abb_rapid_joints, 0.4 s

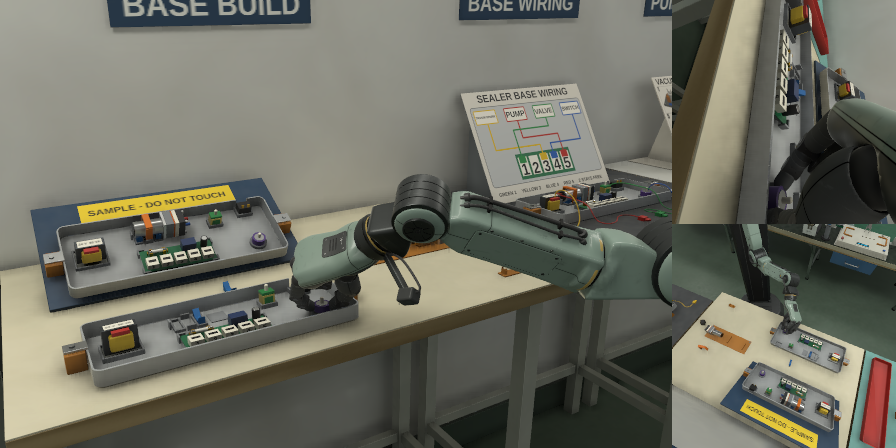R joints -32 13 96 -30 -65 -11, 653 218 24, 37 -46 -81, 84 54 7, 8, tips 19 38 148, 23 76 150, 8 54 76, -14 52 68. Torso joints 660. Base. Camera 140 917 439, 54 -78 -31, -82 -56 -2
MoveAbsJ [-31.8,12.9,96.1,-30.3,-64.9,-10.8], vmax, fine, tool0;
g_MoveTo 7.6;
Set_thumb [18.6,38.5,147.8];
Set_index [22.7,76.5,149.5];
Set_middle [8.3,53.7,76.0];
Set_ring [-13.6,52.1,67.6];
Set_torso [660.4];
Set_base [0.0,0.0,0.0];

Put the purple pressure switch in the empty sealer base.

MoveAbsJ [-31.7,13.5,97.4,-29.8,-66.5,-11.7], vmax, fine, tool0;
g_MoveTo 9.1;
Set_thumb [18.8,36.9,147.9];
Set_index [22.6,77.6,149.6];
Set_middle [8.2,53.5,76.3];
Set_ring [-13.6,52.2,67.6];
Set_base [-0.1,0.0,0.0];
